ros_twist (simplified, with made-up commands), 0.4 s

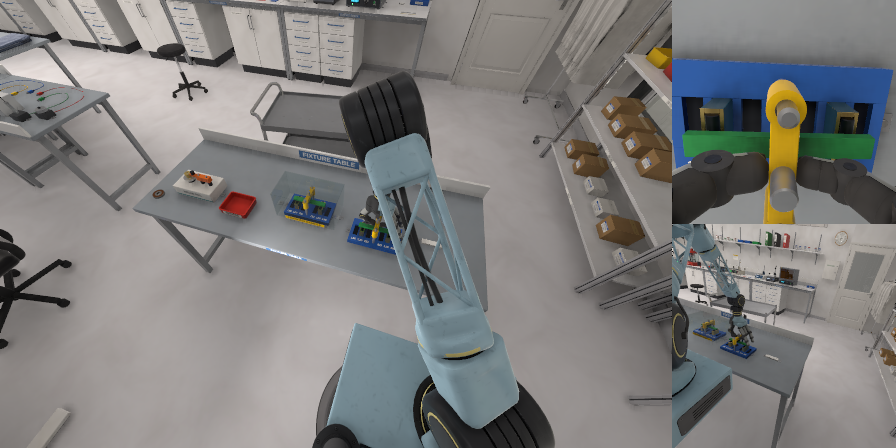R 663 251 99, 1 -5 -100, 1 -100 5, 15, tips 0 -22 158, 30 96 176, 0 17 161, -30 99 175. Base. Camera 10 226 963, 56 18 -81, 31 -95 0

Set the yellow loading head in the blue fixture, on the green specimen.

twist: {linear: {x: 0.000, y: 0.000, z: 0.000}, angular: {x: 0.00, y: 0.00, z: 0.00}}
gripper: {position: 0.036}
thumb: {thumb_x: 0.000, thumb_y: -0.029, thumb_z: 0.001}
index: {index_x: 0.000, index_y: 0.040, index_z: -0.022}
middle: {middle_x: 0.000, middle_y: 0.035, middle_z: -0.002}
ring: {ring_x: 0.000, ring_y: 0.034, ring_z: -0.022}
cmd_vel: {linear: {x: 0.000, y: 0.000}, angular: {z: 0.000}}
